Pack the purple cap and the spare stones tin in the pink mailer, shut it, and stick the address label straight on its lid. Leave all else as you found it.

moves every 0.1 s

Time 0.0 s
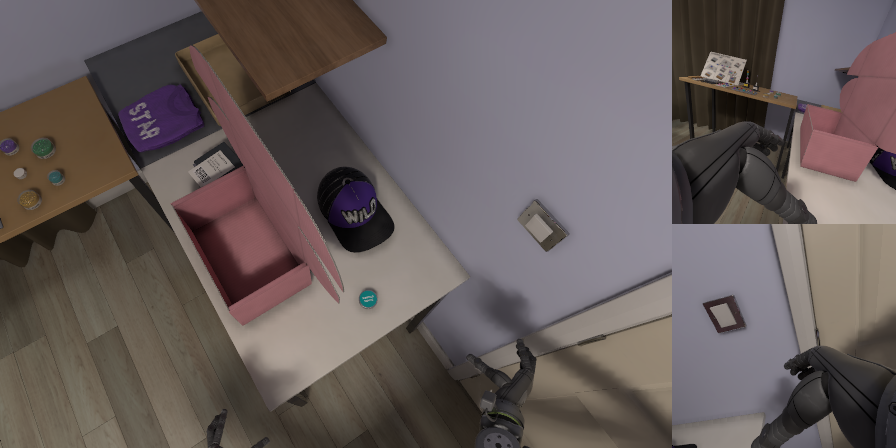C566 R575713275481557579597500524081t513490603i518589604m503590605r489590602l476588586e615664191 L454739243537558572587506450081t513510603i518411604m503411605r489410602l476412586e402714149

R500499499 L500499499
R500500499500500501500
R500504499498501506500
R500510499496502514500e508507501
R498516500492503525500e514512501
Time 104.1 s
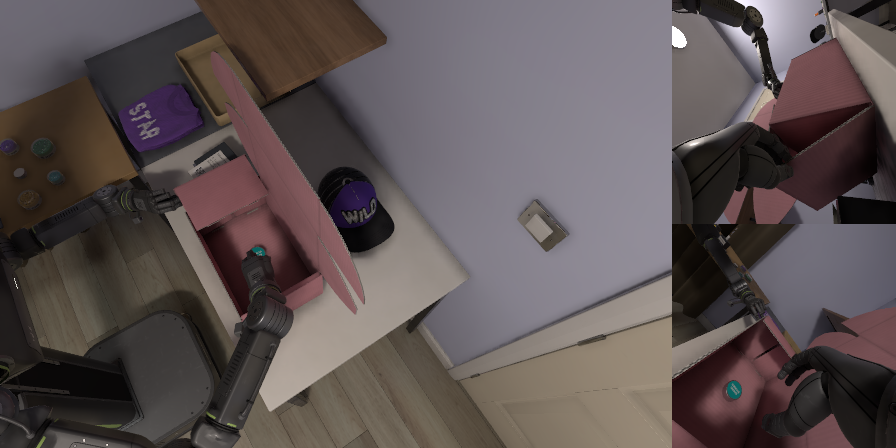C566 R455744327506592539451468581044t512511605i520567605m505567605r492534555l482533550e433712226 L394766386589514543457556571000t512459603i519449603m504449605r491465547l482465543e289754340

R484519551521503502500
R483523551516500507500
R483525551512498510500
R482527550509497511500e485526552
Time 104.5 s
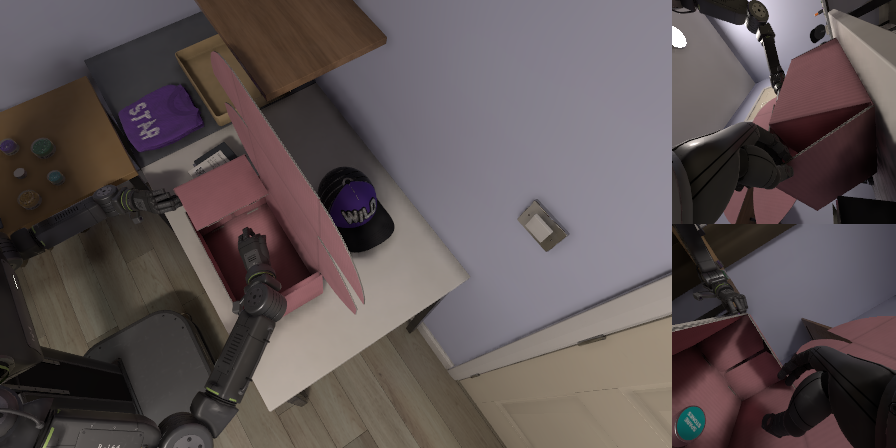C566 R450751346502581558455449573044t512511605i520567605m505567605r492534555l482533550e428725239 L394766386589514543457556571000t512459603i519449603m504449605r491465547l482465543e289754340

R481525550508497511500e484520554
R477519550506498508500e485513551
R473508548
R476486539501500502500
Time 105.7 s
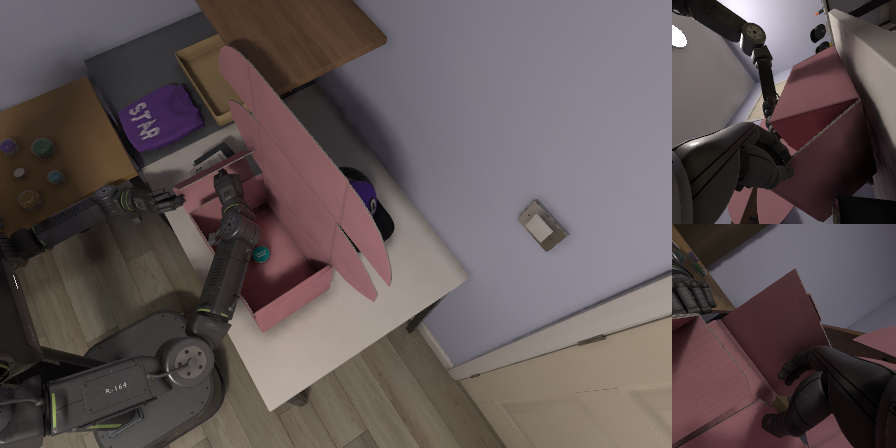C566 R431751385497583556456448573044t512511605i520567605m506568606r492534555l482533550e425720273 L394766386589514543457556571000t513460603i519448603m506450605r491464547l482465543e289754340

R505538508497503491500m500500499e487506518
R509524494e495507501
R512509481499501497500
R515500473500501498500
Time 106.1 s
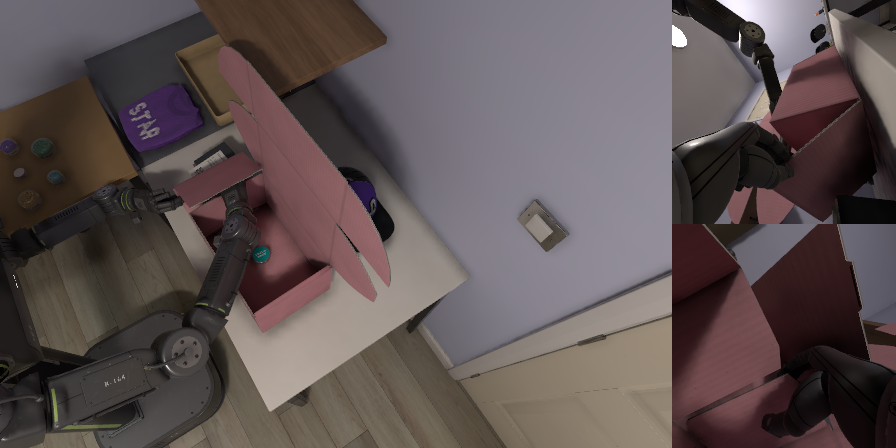C566 R434761385505584554454454576044t512511605i520567605m506568605r492534555l482533550e422722275 L394766386589514543457556571000t513460603i519448603m506450605r491464547l482465542e289754340

R516497471500501497500
R518498473501502496500 Lt500484493
R521498475501503495500
R525499479502503494500m499498500
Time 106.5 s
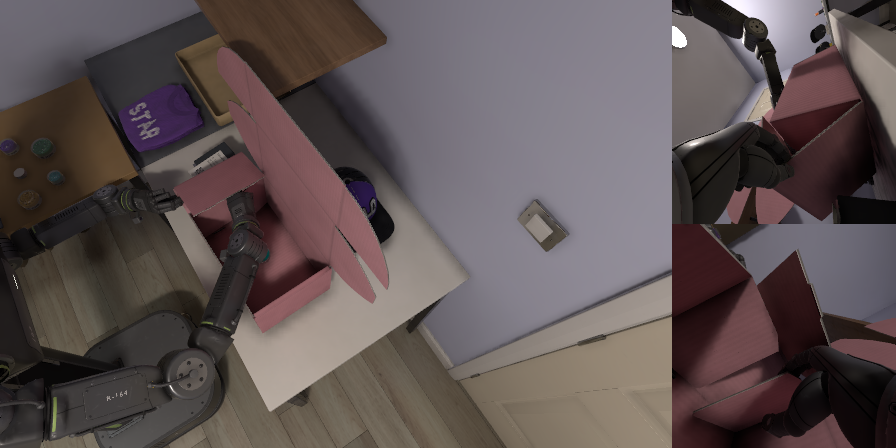C566 R441760376510583554454456577045t512511605i520567605m506570605r492534555l482533550e426723266 L394766386589514543457556571000t513460603i519448603m506450605r491464547l482465542e289754340

R527500482502503494500
R530500487502503494500m499497500
R531501491501503494500m500497500
R529501496501503494500m500496500
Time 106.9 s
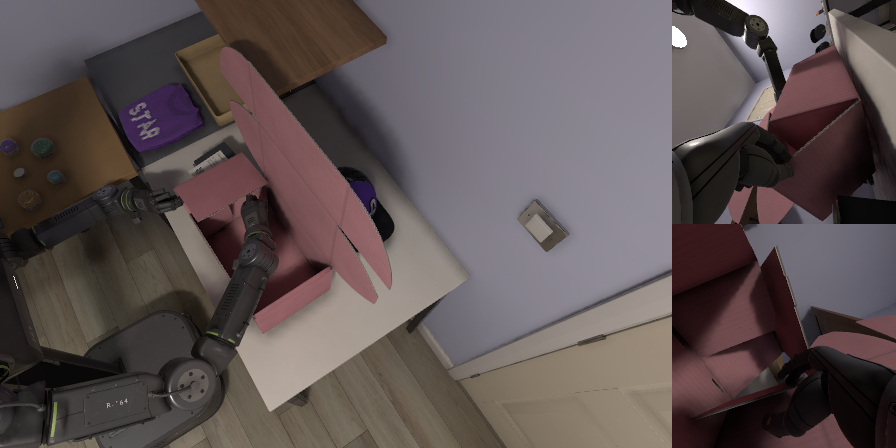C566 R451761371518581555453458577045t512511605i520567605m505569605r492534555l482533550e427724263 L394766386589514543457556571000t513460603i519448603m506450605r491464547l482465542e289754340

R525501500501502494500
R516500501
R507499500501501498500
hold
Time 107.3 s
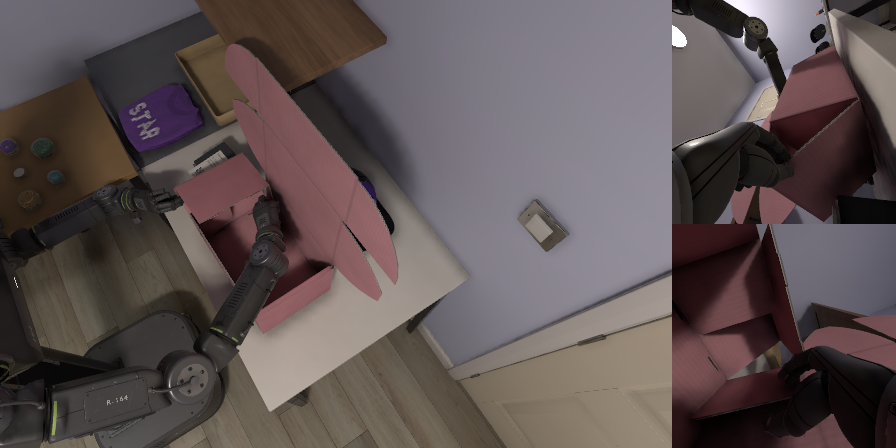C566 R458761371523580556452459578044t512511605i520567605m505567605r492534555l482533550e426723266 L394766386589514543457556571000t513460603i519448603m506450605r491464547l482465542e289754340

hold
hold
hold
Rm499499500
R500499499
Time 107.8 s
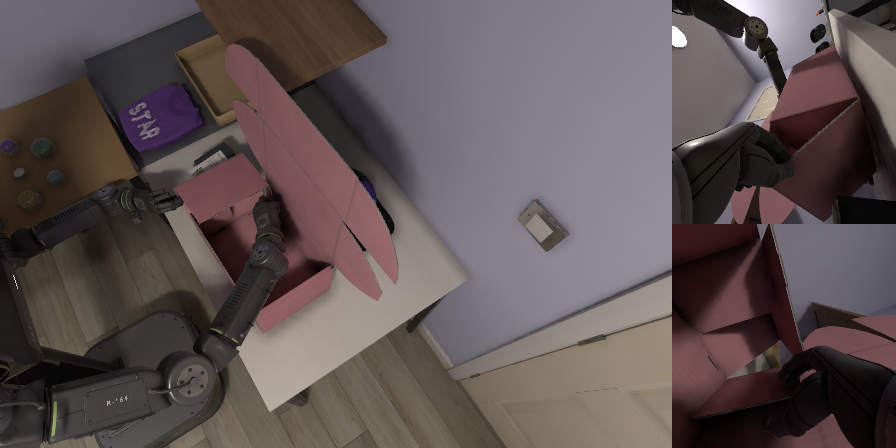C566 R458761371523580556452459578044t512511605i520567605m505567605r492534555l482533550e426723265 L394766386589514543457556571000t513460603i519448603m506450605r491464547l482465542e289754340

R500500499m499500500
hold
Rm500500499
hold
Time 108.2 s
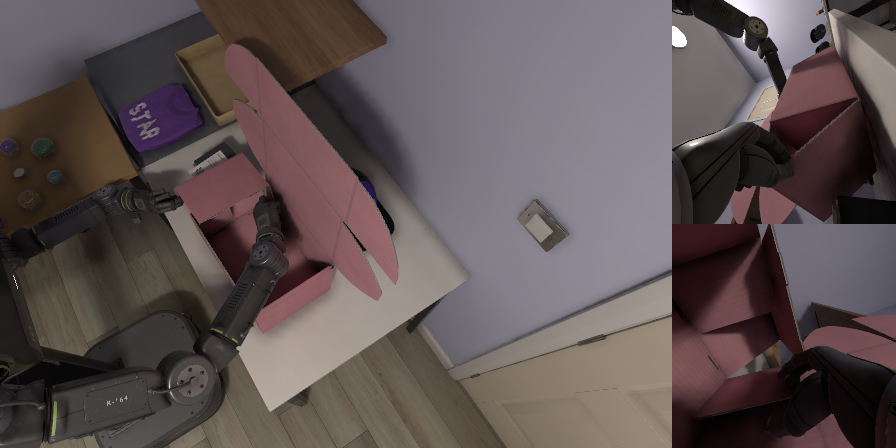C566 R458761371523580556453459578044t512511605i520567605m505567605r492534555l482533550e426723265 L394766386589514543457556571000t513460603i519448603m506450605r491464547l482465542e289754340

hold
hold
hold
hold
hold
Rm500500501
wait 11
Rm500500499
hold
hold
hold
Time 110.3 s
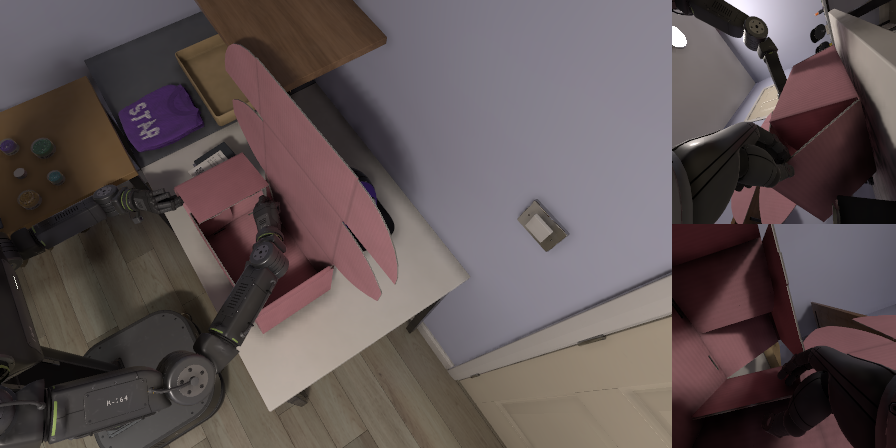C566 R458761371523580556453459578044t512511605i520567605m505568605r492534555l482533550e426723265 L394766386589514543457556571000t513460603i519448603m506450605r491464547l482465542e289754340

hold
hold
Rm500500501
hold
hold
Rm500499500
Lt499485492i500506498m498511495
hold
hold
hold
hold
hold
hold
Rm499500500
hold
Lt500486493
hold
Rm500499500
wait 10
Rm500499499
hold
hold
hold
Rm499500500
hold
Lt499486494m500510495
Rm500500501
hold
hold
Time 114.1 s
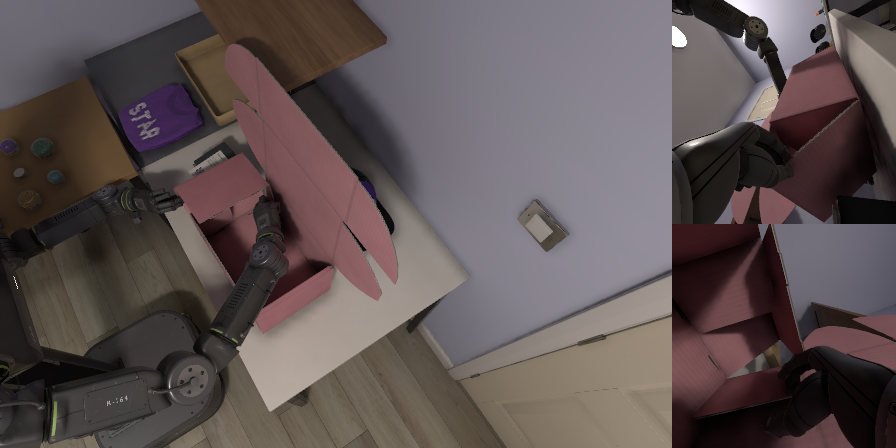C566 R458761371523580556453459578044t512511605i520567605m505567605r492534555l482533550e426723265 L394766386589514543457556571000t512460604i519448604m505450605r491464547l482465542e289754340

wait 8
Lt499485493i499507498m499511495
hold
Rm500501500
hold
hold
hold
hold
Rm500500499
hold
hold
hold
hold
Rm500499501
hold
hold
hold
hold
Rm499499500
hold
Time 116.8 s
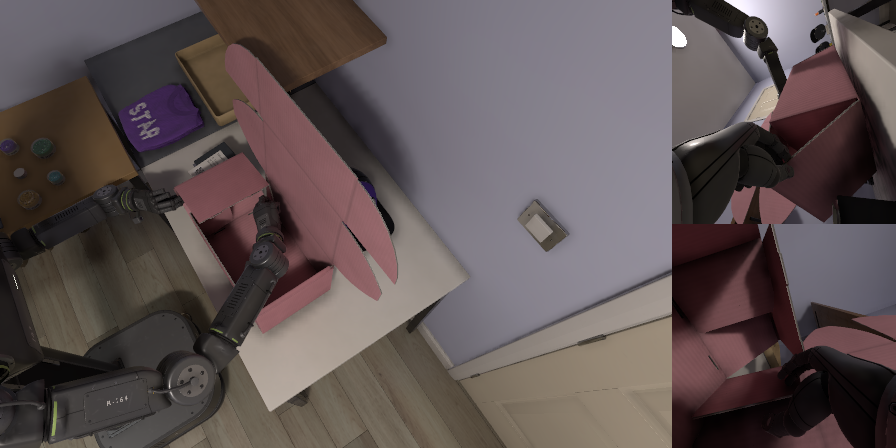C566 R458761371523580556453459578044t512511605i520567605m506568605r492534555l482533550e426723265 L394766386589514543457556571000t512460604i519448604m505450605r491464547l482465542e289754340

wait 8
Rm500499499
hold
hold
hold
hold
hold
Rm500500501
hold
Lt499486493i499508497
hold
hold
hold
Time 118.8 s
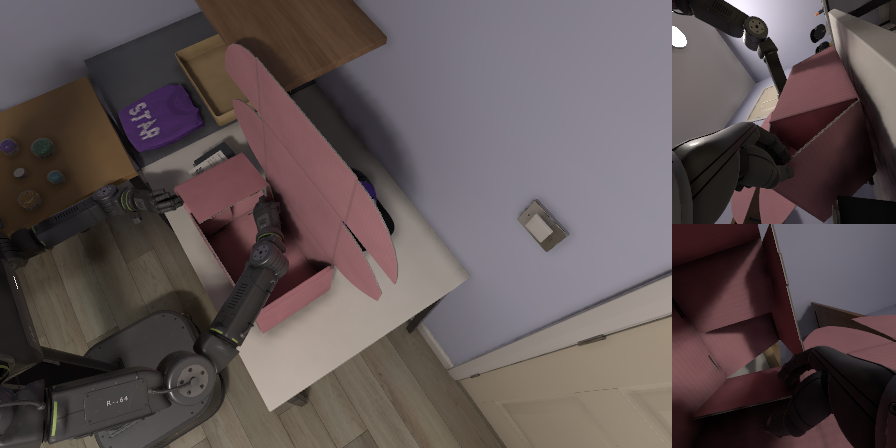C566 R458761371523580556453459578044t512511605i520567605m505568606r492534555l482533550e426723265 L394766386589514543457556571000t512460603i519449604m505451605r491464547l482465542e289754340

R505494484
R509489467499500500500
R508482452497500500500m500499500
R501479445494499500500
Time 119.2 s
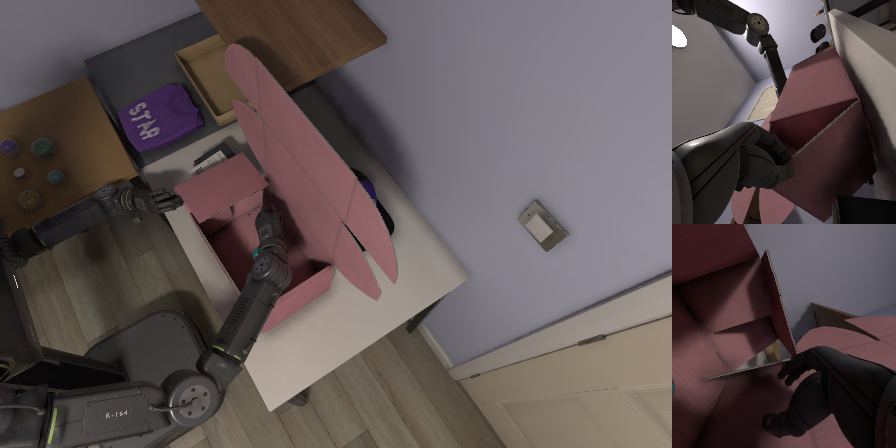C566 R461757360524581554453461579044t512511605i520567605m505567606r492534555l482533550e429723256 L394766386589514543457556571000t512460603i519449603m505451605r491464547l482465542e289754340

R494476443492498500500e517479443
R490476443490498500500
R488476443489498500500m500501500
R488476443489498500500
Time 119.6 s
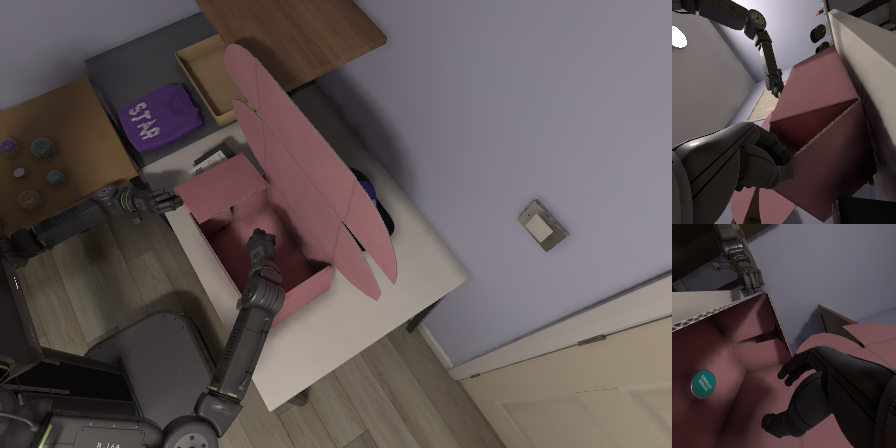C566 R458749340523586545451471582044t512511605i520567605m505567606r492534555l482533550e434715236 L394766386589514543457556571000t512460603i519449603m505451605r491464547l482465542e289755340

R489476443489498499500
R491479442489499497500
R496486441489500490500
R501495442490500483500
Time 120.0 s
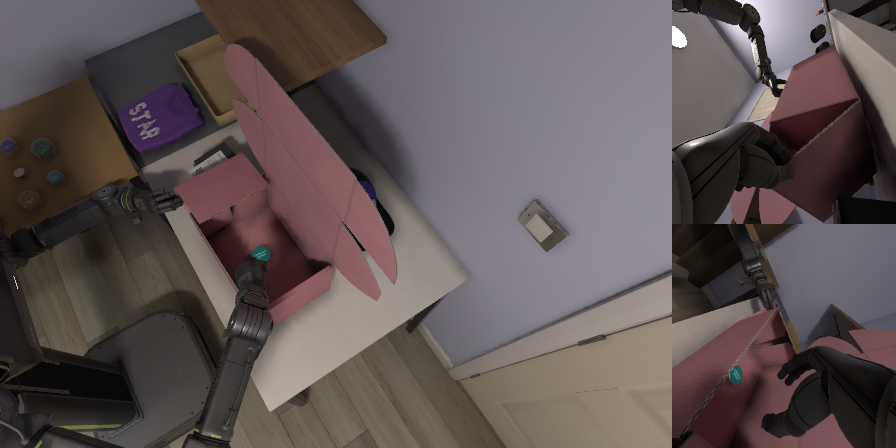C566 R456744322527589535449482584044t512511605i520567605m505568606r492534555l482533550e433706219 L394766386589514543457556571000t512461604i519449603m505451605r491464547l482465542e289755340

R504506451492500481500
R504513464494501484500
R502512479496501491500
hold
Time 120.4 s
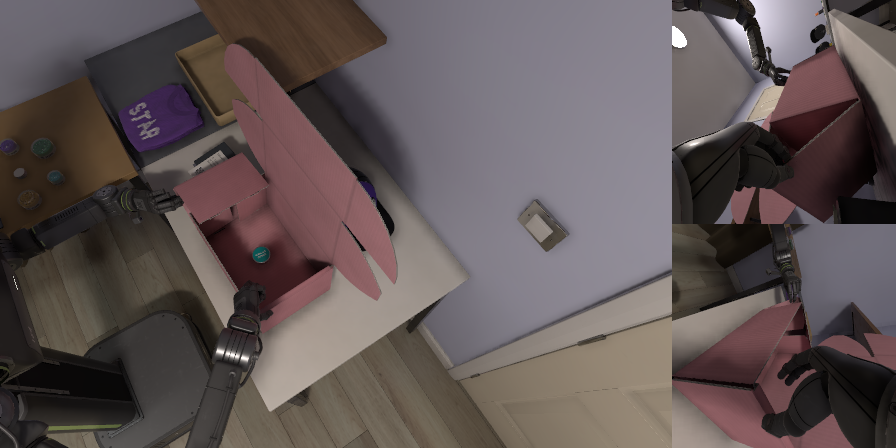C566 R458747307545585528449499586044t512511605i520567605m505568606r492534555l482533550e429702207 L394766386589514543457556571000t512461603i519449603m505451605r491464547l482465542e289755340

hold
hold
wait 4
R498500501
hold
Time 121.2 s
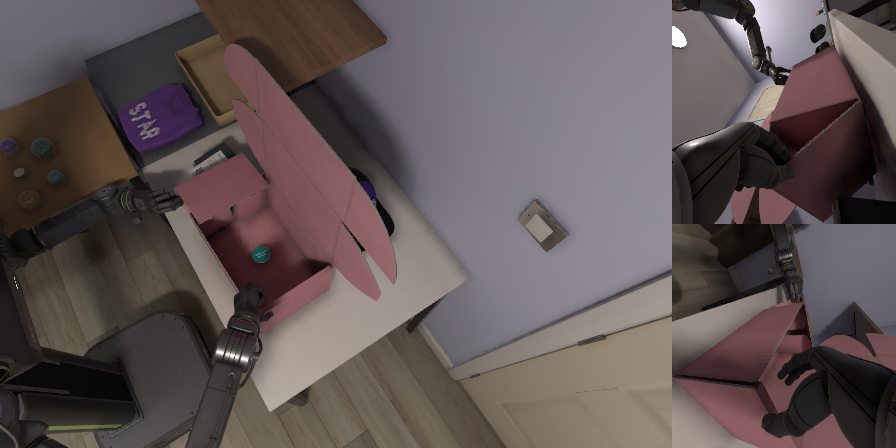C566 R458747307545585527449500586044t512511605i520567605m505568606r492534555l482533550e429702207 L394766386589514543457556571000t512461604i519449603m505451605r491464547l482465542e289755340

hold
hold
R506500502499498501500t500503500i500497500m500497500
R513502504498496502500t500505500i500495500m500494500
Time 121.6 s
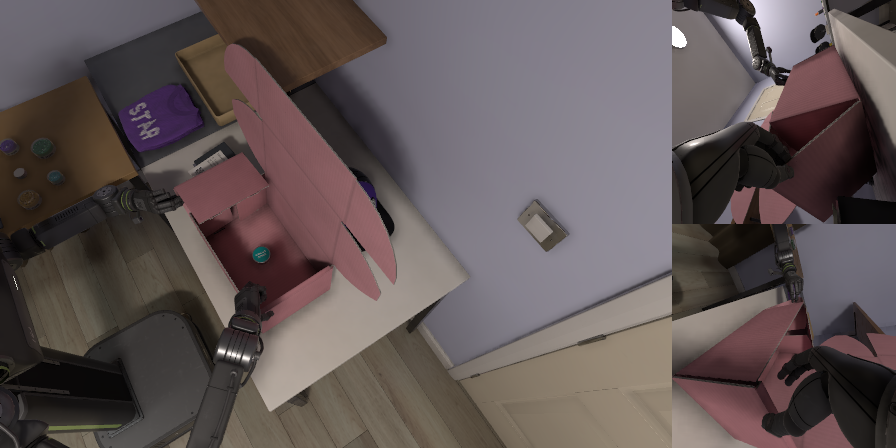C566 R459747308544585527448500585042t513512605i520566605m505567606r492534555l482533550e429702207 L394766386589514543457556571000t512461604i519449603m505451605r491464547l482465542e289755340

R518504506498495502500t500505500i500495500e508502516
R518506506498495502500t500505500i500495500m500494500
R513511504t500504500i500495500m500494500
R506514501499498501500t500504500i500495500m500494500
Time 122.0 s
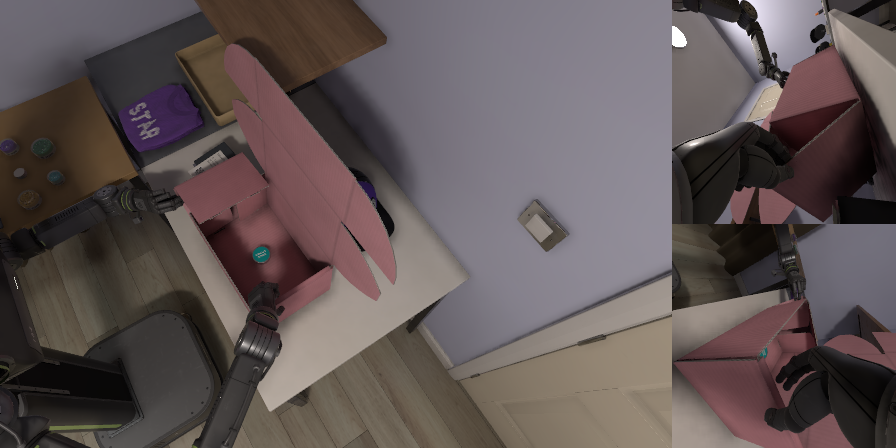C566 R465751310541587528443500582029t513517605i520560605m505559606r492534555l482533550e431703213 L394766386589514543457556571000t512461604i519449603m505451605r491464547l482465542e289755340

R501511500t500504500i500495500m500494500
Rt500505500i500495500m500494500
R499501500t500505500i500495500m500494500
Rt500505500i500494500m500494500
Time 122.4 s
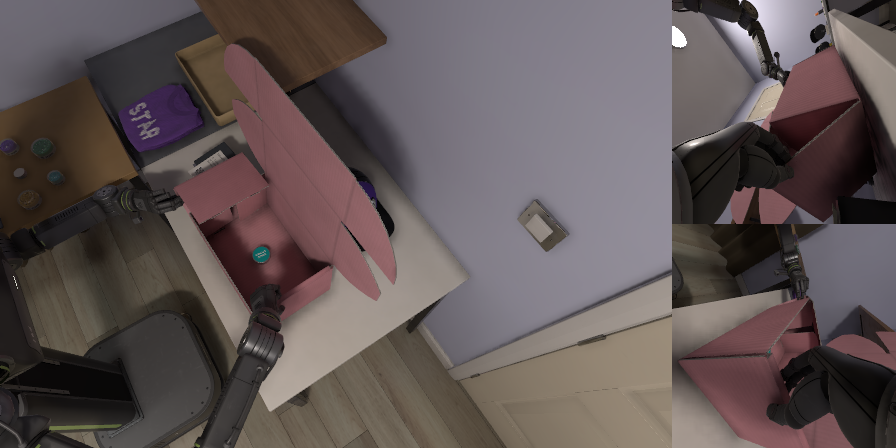C566 R465753309540587528443501582017t513523605i520554605m505552606r492534555l482533550e431705214 L394766386589514543457556571000t512461604i519449603m505451605r491464547l482465542e289755340

R499500500t500505500i500494500m500494500
Rt500505500i500494500m500494500
Rt500505500i500494500m500499499
Rt500502499i499498499m500497498
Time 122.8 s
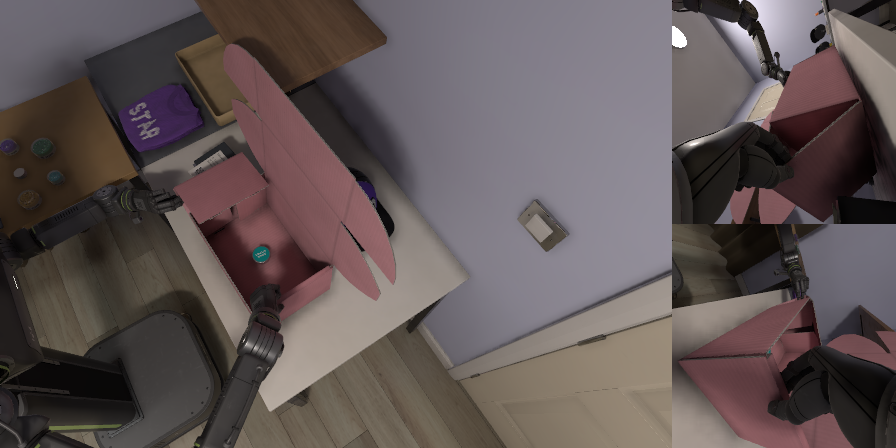C566 R465753310540587528443501582010t513526605i521549606m505549606r492534555l482533550e431705214 L394766386589514543457556571000t512461603i519449603m505451605r491464547l482465542e289755340

Rt500507497i499497498m500495497r500500499
Rt501512496i498494497m499492497r500500497l501500498
Rt501515495i498493497m499491496
Rt501514496
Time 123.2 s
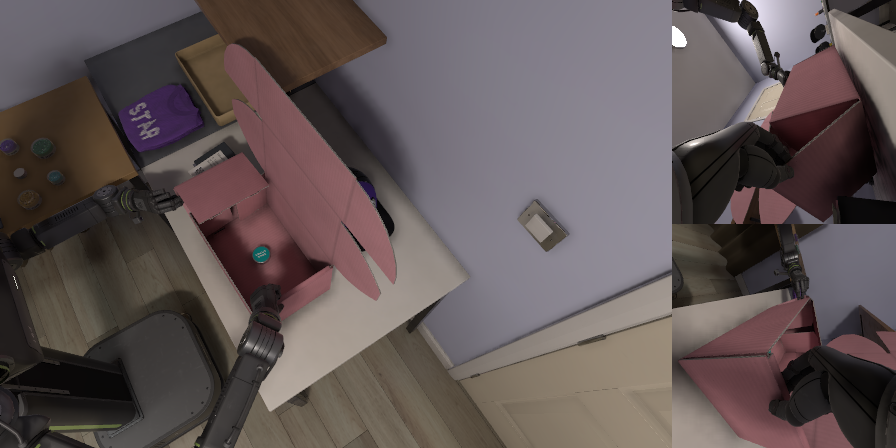C566 R465753310540587528443501582009t512527604i520548605m505548606r492534553l482533548e431705214 L394766386589514543457556571000t512460603i519449603m505451605r491464547l482465542e289755340

Rr500500498l500500498
Rr500500498 Lt499489496i499506498m500508497
R498500499501500500500r500500498l500500498 Lt500496499i500502500m500503499
Lt500501500i500499500m500499500
R497501498502500499500r500500498l501501498 Li500499500
R497501498 Lt500502499i500498499m500498499
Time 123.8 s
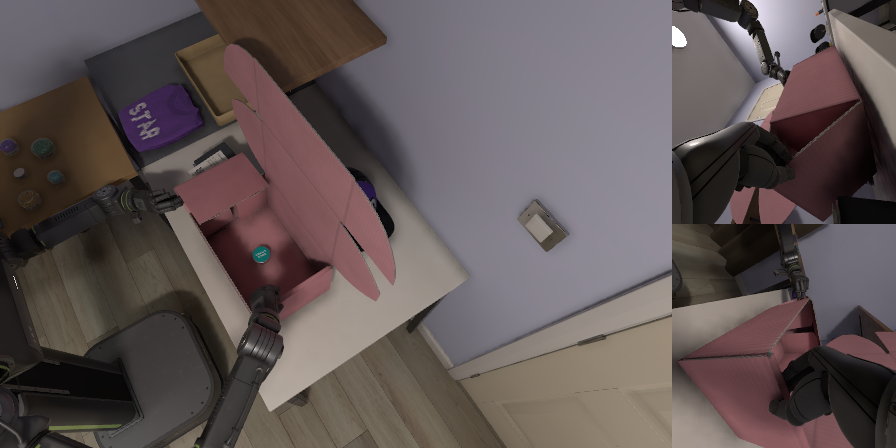C566 R465753309540587529443500582008t512527604i519548605m505548606r492533550l482534545e431705213 L394766386589514543457556571001t513462604i519448604m505449605r491464547l482465542e289755340

R497501497501500498500 Li500497500m500498500
R497501497501500498500r500501498l500500498 L498499498t499508500i500493501m500494500r500501501l500500501
R496502498501500498500 L492499489499499502500t500518501i501487502m500489501
R496502498501500498500 L485496480497499505500t500522501i501483501m500486500r500500504l501502504
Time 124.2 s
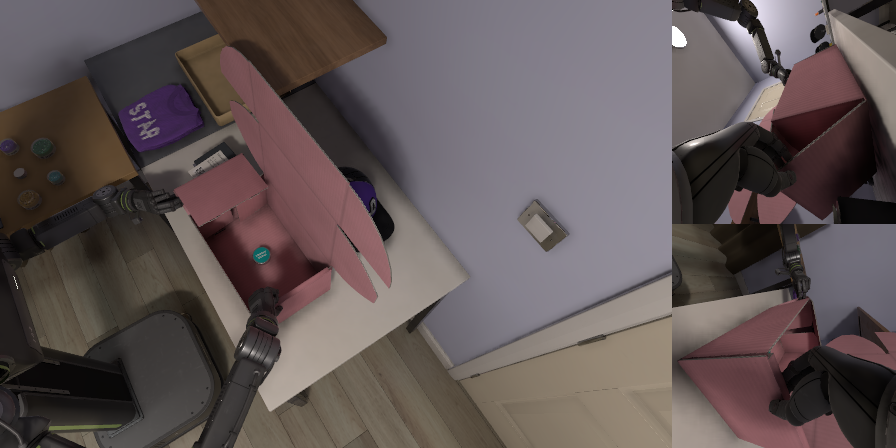C566 R464754309542586530443500582008t512527604i519548605m505548606r492534548l482534543e430705212 L393766385589515543456556570015t512470604i519440605m505443605r491465547l481465543e288754339

L482488481491502506500i501488501m500491500r500501503l501503504
R497500499501500499500r499501499l500501500 L483479490485506505500i500495500r500501506l501502505e469486516
L489470504480510503500i500501500
L496467514477513502500i500503500m501500500r500501504
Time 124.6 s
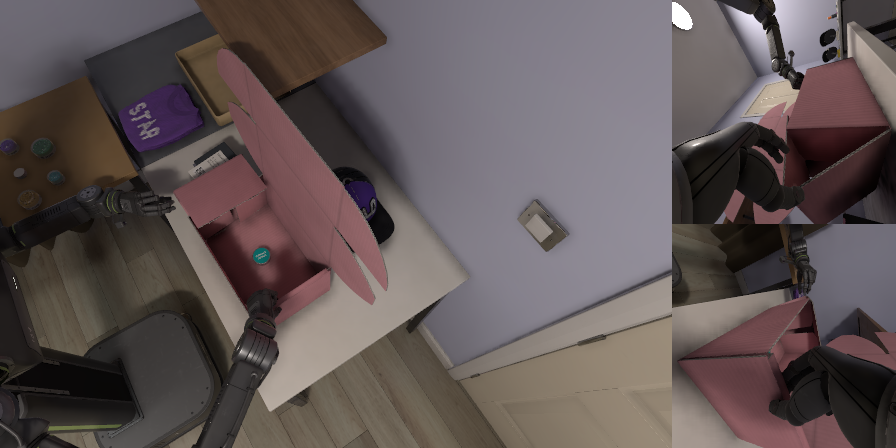C566 R464755308543585531443500582008t512527604i519548605m505548606r491535547l482535543e430705211 L388761381589527535456563564041t512486604i520430605m505435605r492466553l482467548e278750342

L507474521477515502500i500503500r500500502l500500501
L518485523478516503500i500504500l500500501
L528496522482516504500e529495554
L533504520485515505500
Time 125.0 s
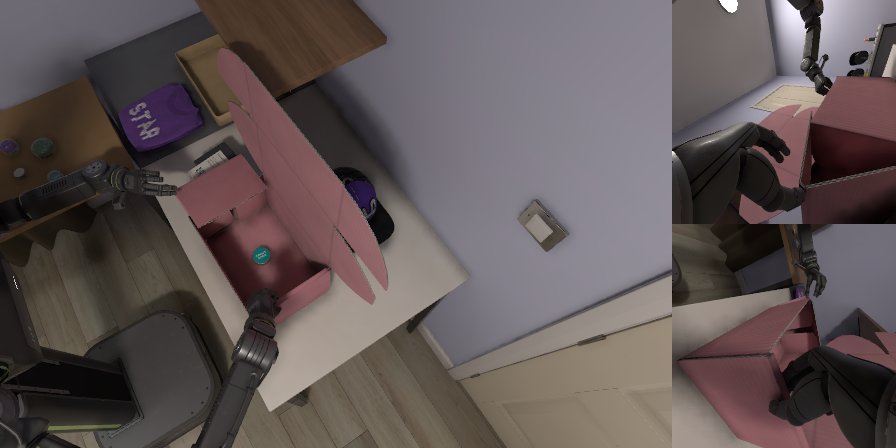C566 R464755308543585531443500582008t512527604i519548605m505548606r491535547l482535543e430705211 L393755387593537509464577553040t512487604i520434605m506435605r492466555l482467550e282747361

L535507516488514506500
L534506509490513507500
L531498494496509507500
L527490480502506507500e515492520
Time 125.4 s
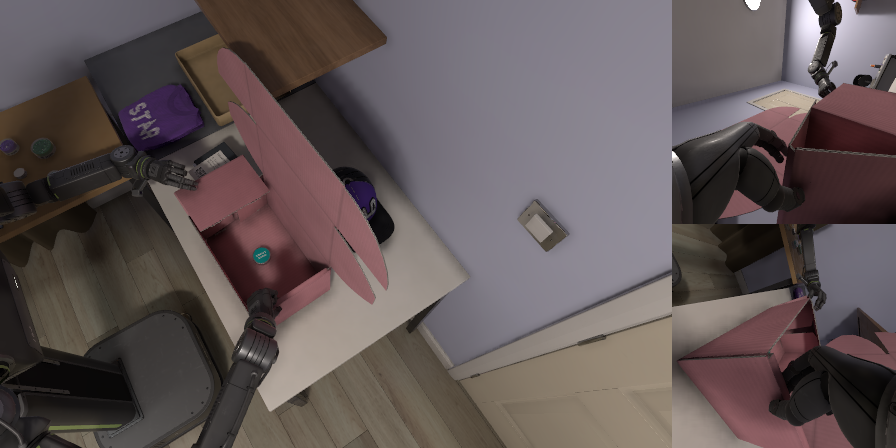C566 R464755308543585531443500582008t512527604i519548605m505548606r491535547l482535543e430705211 L406757390589544490466581548040t512487604i520434605m506435605r492466555l482467550e295746373

L524486470506506511500
L523486467507508514500
L522488469506510517500
L519491474505510516500
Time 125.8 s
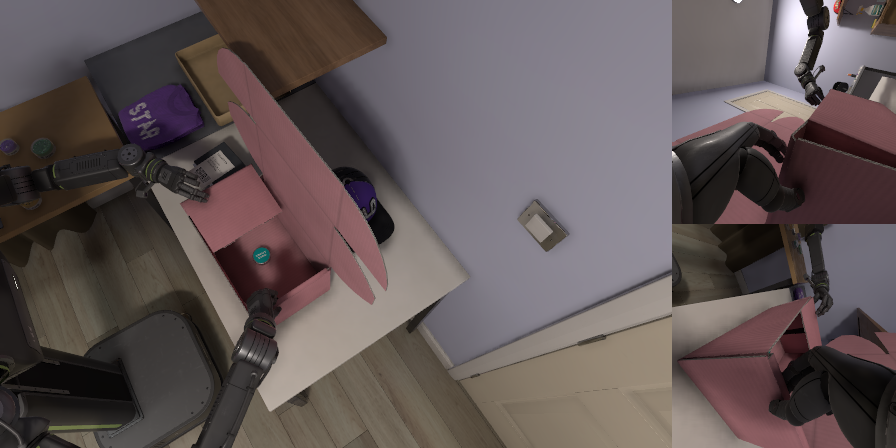C566 R464755308543585531443500582008t512527604i519548605m505548606r491535547l482535543e430705211 L414753379580558486459571557040t512487604i520434605m506435605r492466555l482467550e299740383

Ri500495499r500501500 L511494484504507512500
L504497492t501499500
hold
L499499499
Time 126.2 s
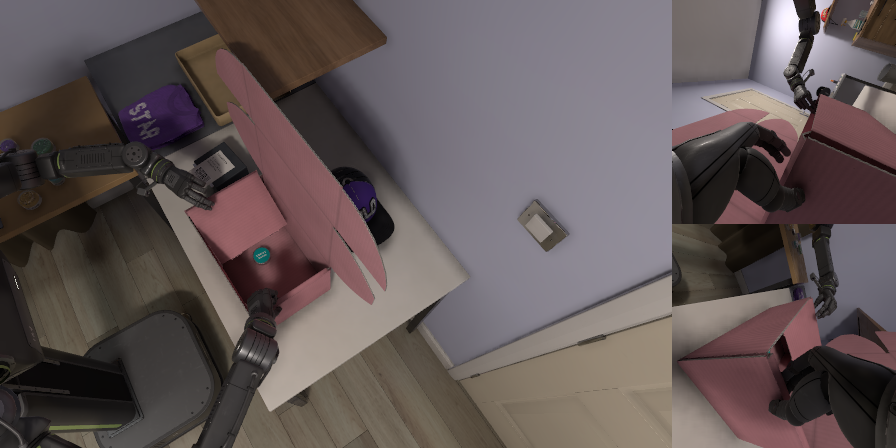C566 R464755308543585531443500582009t512527604i520548606m505548606r491536547l482535543e430705211 L417752375573566484455564562040t512487604i520434605m506435605r492466555l482467550e303735389

hold
hold
L504504495501504505500i500503500m500503500
L508508491502508510500t501500500i500505500m500505500
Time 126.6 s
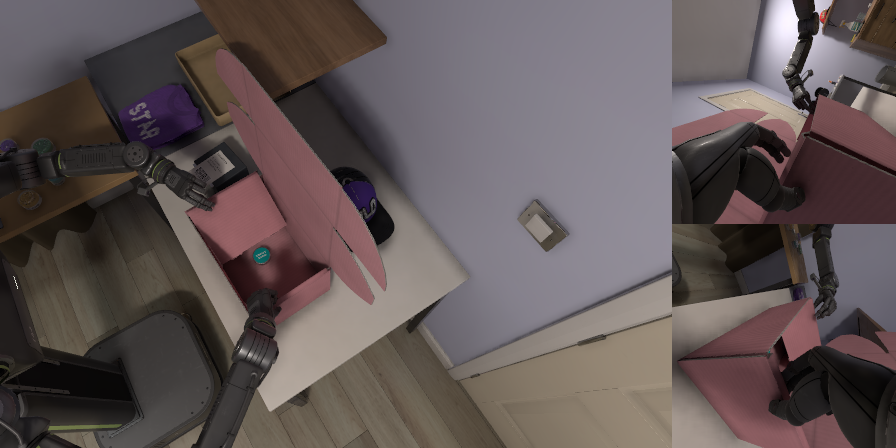C566 R463755308543585531443500582009t513527604i520548606m505548606r491536547l482535543e430705211 L418753374571569482455563564038t513487604i520436605m506436605r492466555l482467550e303735390

L508508492503509515500t500501500i500505500m500505500
L505506496504509517500t500501500i500505500m500505500e524480519
L502503499504508517500t500499500i500505500m500505500e522478518
L500502502503507517500t500499500i500505500m500505500
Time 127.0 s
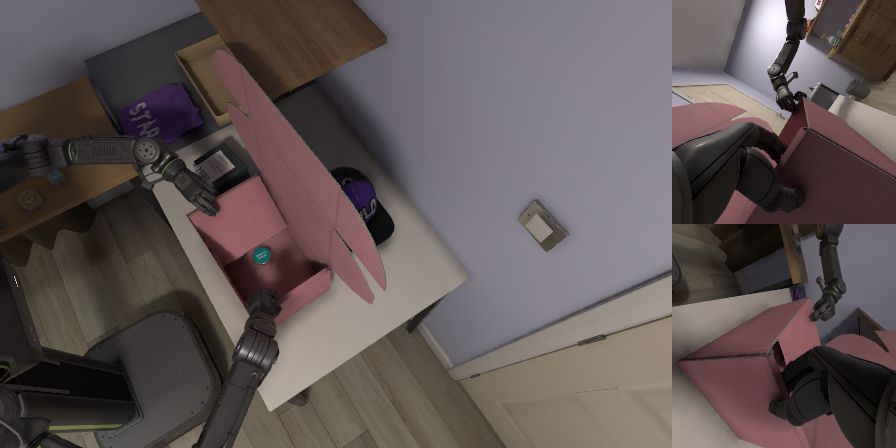C566 R464755308543585531443500582009t513527604i520548606m505548606r491536547l482535543e430705211 L419756372554582479451550571033t513488604i520442605m506442605r492466555l482467550e312729395

L499501503502506516500i500505500m500505500
L498500503502505514500i500505500m500505500
L498500503501504510500i500505500m500505500
L497499504500503506500i500499500m500506500
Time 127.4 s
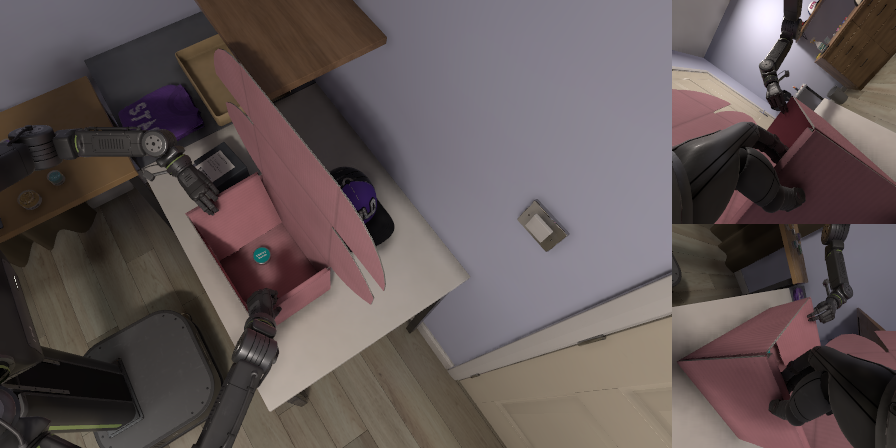C566 R464755308543585531443500582009t513527604i520548606m505548606r491536547l482535543e430705211 L419756373540589478448542575028t513487604i520446606m506447606r492466555l482467550e318724398

L496499505t501486498i499506498m499506497r500500499
L495499505t502473493i498513495m499512493r500500497l500500498
Ri498493498m500492497 Lt503465487i497518493m499517490l501500498
Lt503474489
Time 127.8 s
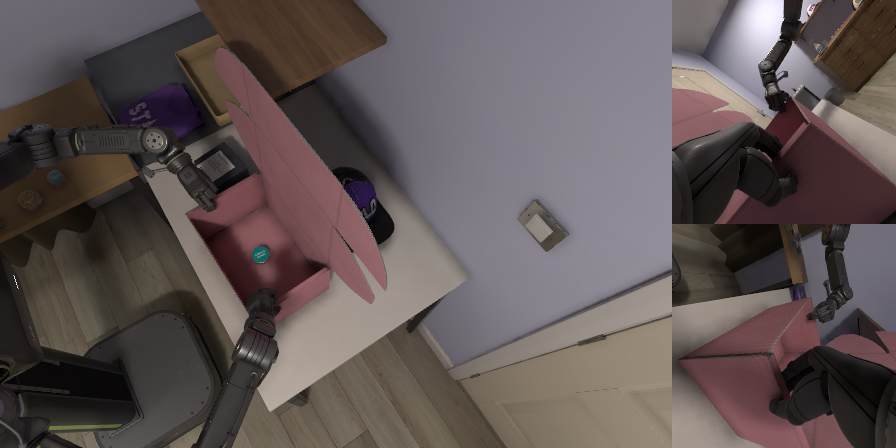C566 R463755309543585531442500582008t513528604i520549606m505548606r491536547l482535543e430705211 L418756375537590477448541576009t513472602i519451604m506451604r492466553l482467548e318723399

Lt503477491i498516494m498517492r500500498l501499498
Lr500500498
Li498516493m496517491r500500498l500500498
Lt503476489r500500498l500500498
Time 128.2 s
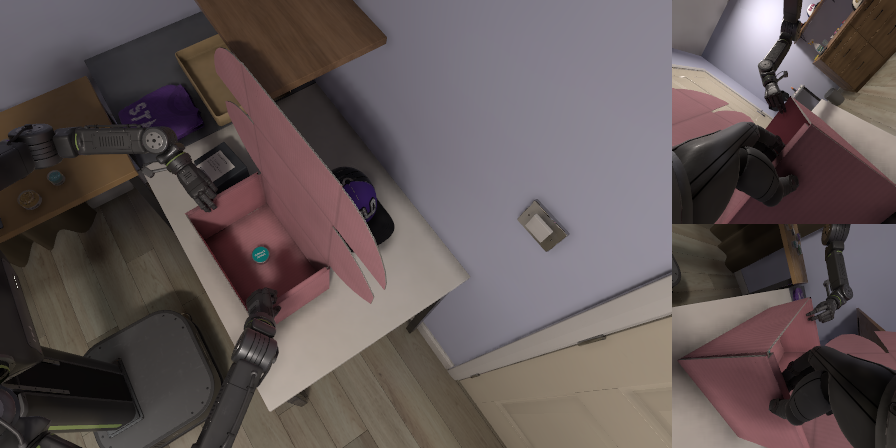C566 R463755309543585531442500582008t513528604i520549606m506549606r491536547l482535543e430705211 L418756375537590477448540576008t514473603i523453604m506452605r492466551l482467546e318723399

hold
Lm497516491r500500498l500500498
hold
L499498500500500501500t501477490i492513494m497515492r500499498l500499499
L499498500502501506500t501480492i493512495m497513493
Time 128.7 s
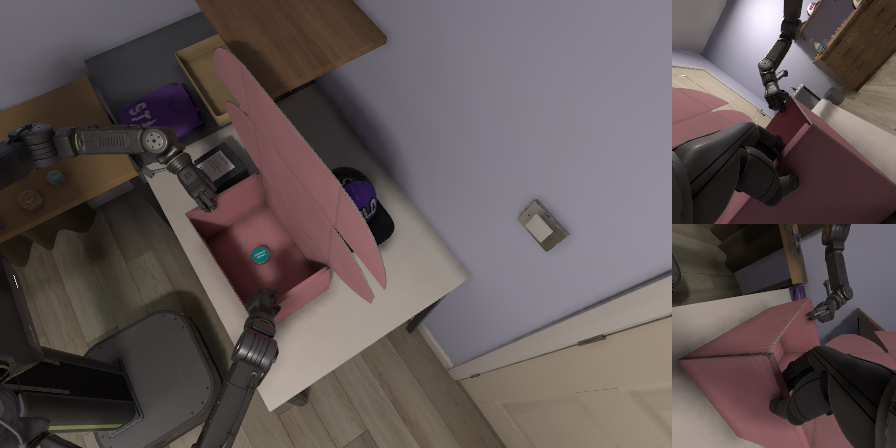C566 R463755309543585531442500582008t513528604i520549606m506549606r491536547l482535543e430705211 L418756375536591478448540576008t513473603i520453605m504452605r492466548l482466544e318723399

L501498500505502513500t502483493i495511495m499512493
L502499499508503518500t504485495r500499499l500499499
L502499499510503520500t503487495i498510495m500511494
L502500499511502518500t502487495i498509496m498509495
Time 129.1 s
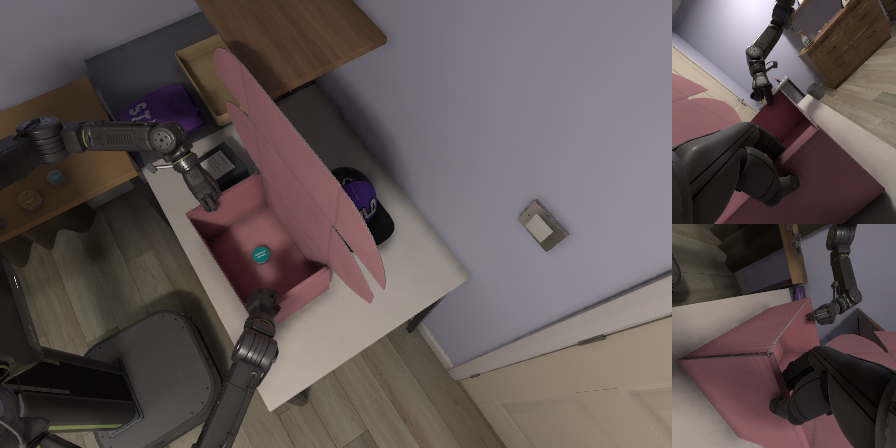C566 R463755309543585531442500582008t513528604i520549606m506549607r491536547l482535543e430705211 L418757375516598486444521580008t514474603i520453604m505453604r492465547l482465543e325719400

Rt501512496i499492496m499490495 L501501500510501516500t502487496i498508497m498508497r499499500
L500503500507500511500t502487496m500507497
L499505500
L498506500
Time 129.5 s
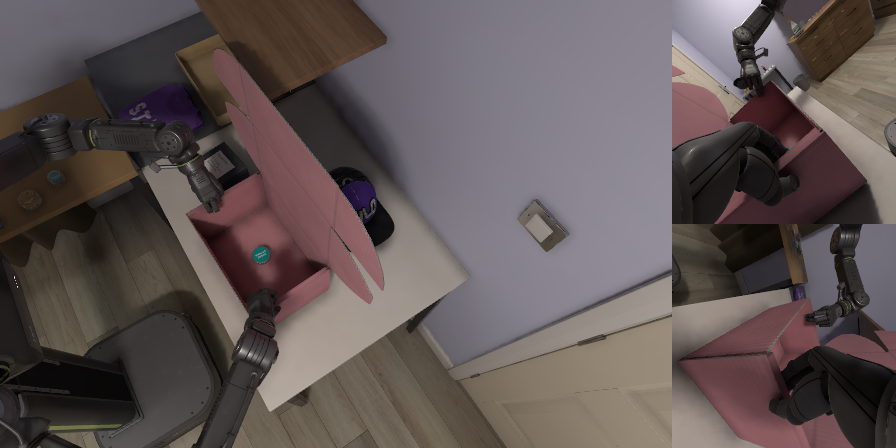C566 R463755309543585531442500582008t513528604i520549605m506549606r491536547l482535543e430705211 L418758375504600493443508582008t514474603i520453604m505453604r491464547l482465543e331716400

L498507501501500500500
L498508501t501488496m499507497
L498509501
L498510500t501489497
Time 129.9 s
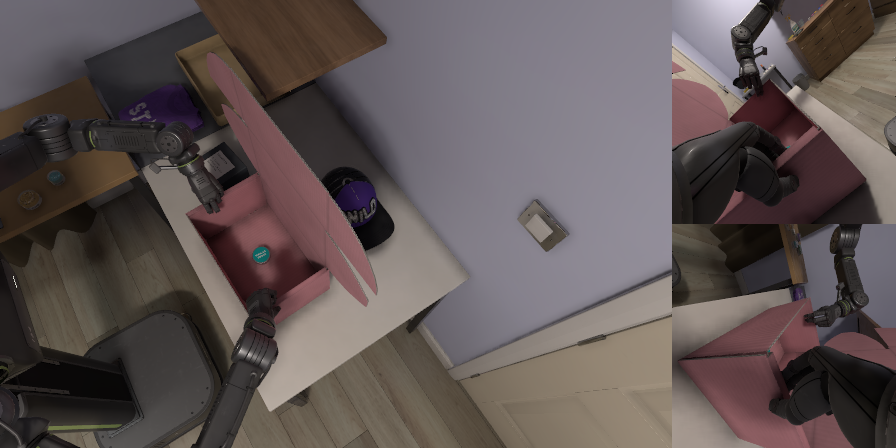C566 R463755308543585531442500582008t513528604i520549605m506549606r491536547l482535543e430705211 L418758375505600494443508582008t514473603i520453604m505453604r491464547l482465543e331716400

L498510501
L498509501
L498509501
hold
Lt501488496i498507497
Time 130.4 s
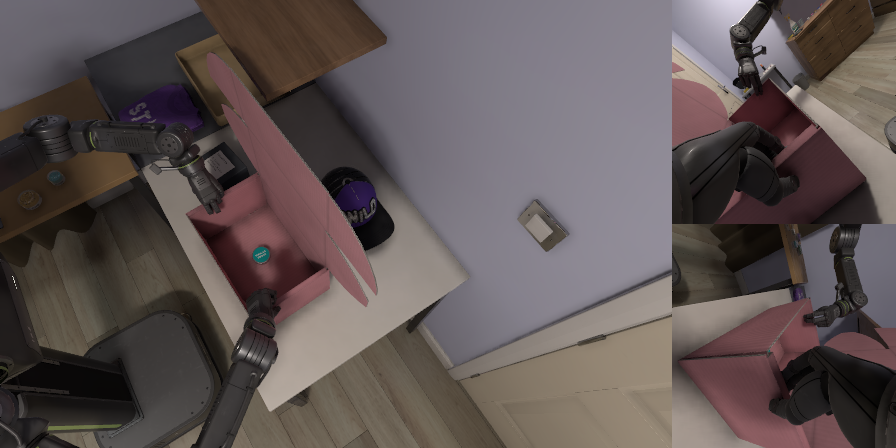C566 R463755308543585531442500582008t513528604i520549605m506549606r491536547l482535543e430705211 L418759375505600494443508582008t514474603i519453604m505453604r491463547l482465542e331717400

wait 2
L498507501
L498505501
R499498499 L497504500
R497498497 L496503500
R493498495500501500500 L493503498499501501500
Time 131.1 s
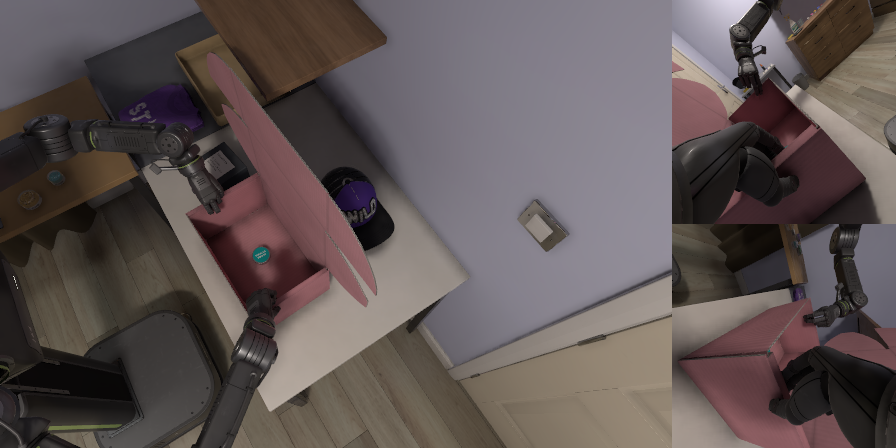C566 R463755308543585531442500582008t513528604i520549605m506549606r491536547l482535543e429705211 L418759375505600494443508582008t513473603i519453604m505453604r491464547l482465542e331717400

R488498493500502500500 L490503496
R484499491500503500500 L488503494500502500500
R482499491500503500500i499493498 L487503494500502500500
R482499492 L489503493500503500500
